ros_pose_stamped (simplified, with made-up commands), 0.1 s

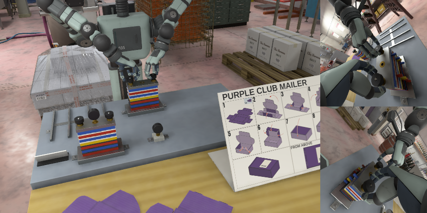R 421 -54 171, 0 0 -100, 3 100 0, 38, tips 13 14 104, 20 65 105, 5 65 105, -9 34 55. L 419 54 170, -1 0 -100, -60 80 1, 39, tips 13 -14 104, 20 -65 105, 5 -65 105, -8 -34 55. Base. Camera 1526 -209 648, -84 22 -49, 28 96 -4
right_pose: {position: {x: 0.4211, y: -0.0535, z: 0.1714}, orientation: {x: -0.014, y: -1.000, z: 0.002, w: 0.000}}
right_gripper: {position: 0.0381}
right_thumb: {thumb_x: 0.0126, thumb_y: 0.0139, thumb_z: 0.1043}
right_index: {index_x: 0.0201, index_y: 0.0646, index_z: 0.1052}
right_middle: {middle_x: 0.0054, middle_y: 0.0645, middle_z: 0.1049}
right_ring: {ring_x: -0.0087, ring_y: 0.0339, ring_z: 0.0553}
left_pose: {position: {x: 0.4193, y: 0.0543, z: 0.1702}, orientation: {x: 0.318, y: -0.948, z: -0.003, w: 0.005}}
left_gripper: {position: 0.0386}
left_thumb: {thumb_x: 0.0127, thumb_y: -0.0136, thumb_z: 0.1042}
left_index: {index_x: 0.0195, index_y: -0.0649, index_z: 0.1052}
left_middle: {middle_x: 0.0053, middle_y: -0.0647, middle_z: 0.1052}
left_ring: {ring_x: -0.0083, ring_y: -0.0340, ring_z: 0.0553}
base: {forward: 0.0000, left: 0.0000, turn_left: 0.000}

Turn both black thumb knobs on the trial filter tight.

right_pose: {position: {x: 0.4210, y: -0.0533, z: 0.1707}, orientation: {x: 0.230, y: -0.973, z: 0.001, w: 0.000}}
right_thumb: {thumb_x: 0.0122, thumb_y: 0.0133, thumb_z: 0.1044}
right_index: {index_x: 0.0201, index_y: 0.0647, index_z: 0.1052}
right_middle: {middle_x: 0.0054, middle_y: 0.0646, middle_z: 0.1049}
right_ring: {ring_x: -0.0087, ring_y: 0.0340, ring_z: 0.0554}
left_pose: {position: {x: 0.4214, y: 0.0529, z: 0.1704}, orientation: {x: 0.501, y: -0.865, z: 0.001, w: 0.002}}
left_gripper: {position: 0.0387}
left_thumb: {thumb_x: 0.0132, thumb_y: -0.0133, thumb_z: 0.1042}
left_index: {index_x: 0.0192, index_y: -0.0652, index_z: 0.1051}
left_middle: {middle_x: 0.0053, middle_y: -0.0651, middle_z: 0.1051}
left_ring: {ring_x: -0.0082, ring_y: -0.0342, ring_z: 0.0552}
base: {forward: 0.0000, left: -0.0001, turn_left: 0.000}
